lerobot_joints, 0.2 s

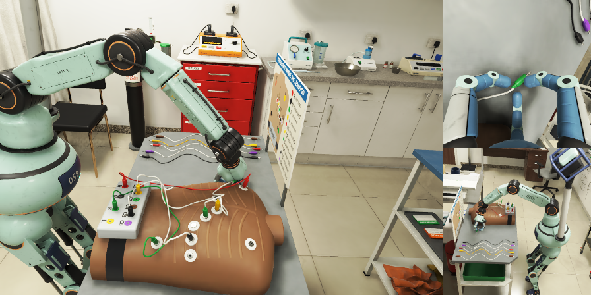R joints 10 57 74 44 46 -49, 637 7 6, 19 46 -87, 97 7 24, 25, tips 0 -20 132, 18 11 133, -17 10 132. Torso joints 303. Base. Camera 538 -828 631, 5 86 -50, 100 -2 6
{"j1.pos": 10.1, "j2.pos": 57.0, "j3.pos": 73.7, "j4.pos": 44.2, "j5.pos": 46.2, "j6.pos": -49.3, "grip.pos": 18, "thumb_x.pos": 0.0, "thumb_y.pos": -20.4, "thumb_z.pos": 132.1, "index_x.pos": 18.3, "index_y.pos": 10.6, "index_z.pos": 132.8, "middle_x.pos": -17.2, "middle_y.pos": 10.1, "middle_z.pos": 131.9, "t1.pos": 303.0, "forward.pos": 0.0, "left.pos": 0.0, "turn_left.pos": 0.0}

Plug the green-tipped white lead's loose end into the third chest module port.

{"j1.pos": 10.1, "j2.pos": 57.4, "j3.pos": 73.3, "j4.pos": 44.1, "j5.pos": 46.2, "j6.pos": -49.2, "grip.pos": 11, "thumb_x.pos": 0.0, "thumb_y.pos": -15.4, "thumb_z.pos": 133.1, "index_x.pos": 13.3, "index_y.pos": 7.6, "index_z.pos": 132.8, "middle_x.pos": -13.3, "middle_y.pos": 8.0, "middle_z.pos": 132.9, "t1.pos": 302.9, "forward.pos": -0.1, "left.pos": 0.2, "turn_left.pos": 0.0}
